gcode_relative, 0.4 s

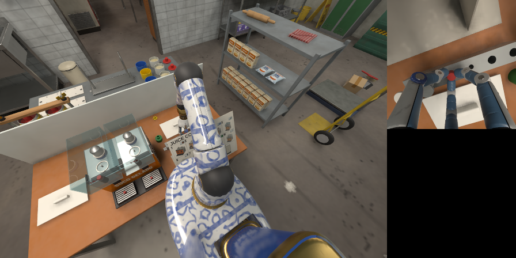R 454 -81 64, -21 8 -97, 74 66 -10, 13, tips 0 -15 146, 12 8 146, -13 7 146. Base. Camera 1 116 879, 47 -27 -84, -49 -87 0

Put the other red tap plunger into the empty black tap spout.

G91 G1 X-0.2 Y0.5 Z49.5 A0.0 B0.0 C0.0 S0.3
